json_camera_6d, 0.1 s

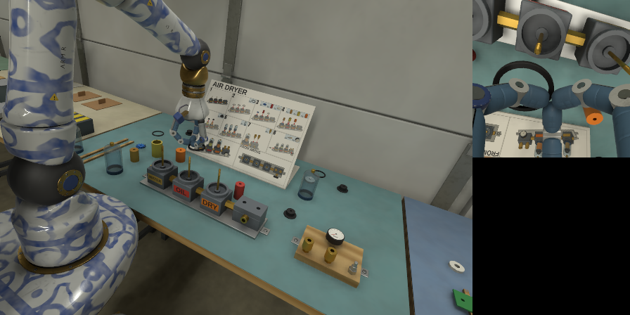R -133 -38 765, -13 86 49, -72 -43 55, 3, tips 0 -11 132, 8 5 132, -7 5 132. Base. Camera 510, 13 -87 -48
{"arm": {"position": [-0.133, -0.038, 0.765], "rotation": [-0.685, 0.284, -0.671, -0.717, -0.425, 0.553], "gripper": 0.003, "thumb": [0.000, -0.011, 0.132], "index": [0.008, 0.005, 0.132], "middle": [-0.007, 0.005, 0.132]}, "base": [0.000, 0.000, 0.000]}

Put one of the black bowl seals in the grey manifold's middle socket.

{"arm": {"position": [-0.136, -0.029, 0.759], "rotation": [-0.684, 0.276, -0.675, -0.717, -0.422, 0.554], "gripper": 0.001, "thumb": [0.000, -0.007, 0.130], "index": [0.004, 0.001, 0.128], "middle": [-0.004, 0.000, 0.129]}, "base": [0.000, 0.000, 0.000]}
